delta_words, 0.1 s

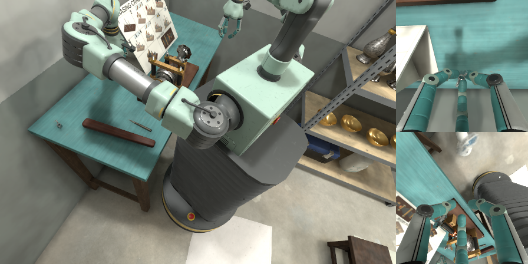R 231 491 912, 0 100 0, 10 0 -100, 28, tips 0 -22 147, 19 11 147, -19 11 147. L -261 614 735, -4 100 5, 15 6 -99, 11, tips 0 14 145, 13 -7 146, -11 -5 145. Base. Camera 1522, 15 83 54, 98 -18 0

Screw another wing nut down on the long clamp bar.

R right 0 tipaway 0t500500499i499499500m500500500 L right 53 up 36 near 6 cw 9 tipright 1 close 10t500492496i486508492m511504494 B500500500
